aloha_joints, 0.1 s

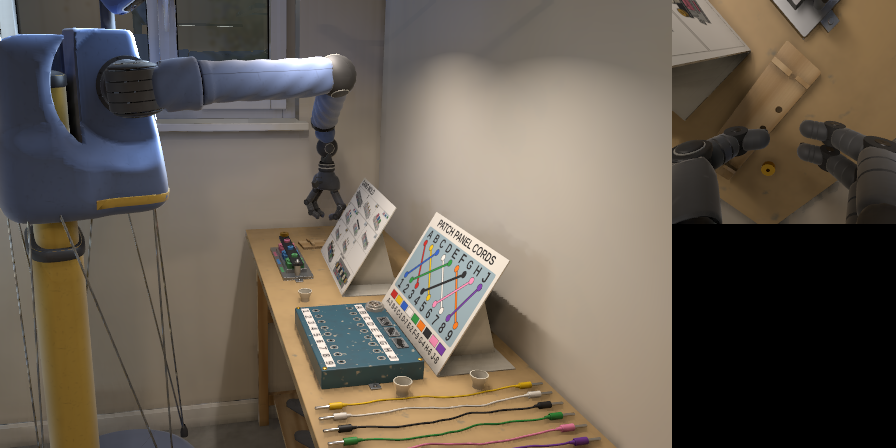R joints 95 5 -117 82 -65 9 50, 792 109 949, -1 -1 -100, -46 89 0, 33, tips 0 -28 158, 15 27 160, -15 27 160. Torso joints 844. Base. Camera -225 -1920 1566, 45 85 -27, 89 -46 2
[1.662, 0.080, -2.036, 1.430, -1.140, 0.156, 0.881, 0.22, 0.000, -0.028, 0.158, 0.015, 0.027, 0.160, -0.015, 0.027, 0.160, 0.844, 0.000, 0.000, 0.000]

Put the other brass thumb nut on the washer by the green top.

[1.677, 0.008, -2.120, 1.283, -1.073, 0.242, 0.550, 0.22, 0.000, -0.029, 0.159, 0.015, 0.028, 0.161, -0.015, 0.027, 0.160, 0.843, 0.000, 0.000, 0.000]
